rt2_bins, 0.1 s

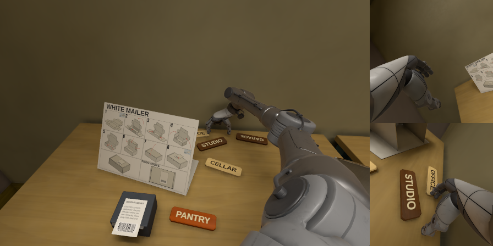R 571 -715 30, -6 -6 -100, 85 51 -8, 90, tips 10 -1 133, 26 107 135, 7 104 135, -11 44 72. L 522 330 467, 52 -45 -73, -56 47 -69, 75, tips 11 -6 134, 25 -96 135, 7 -96 135, -11 -97 131. Base. Head -42 36. Camera 119 -59 654, 60 -54 -59, -67 -74 0

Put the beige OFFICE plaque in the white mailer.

0 128 128 129 128 128 128 37 128 128 128 127 127 128 128 128 128 128 128 128 128 128 128 128 128 128 71 128 128 128 128 128 128 128 128 128 128 128 128 128 128 128 128 128
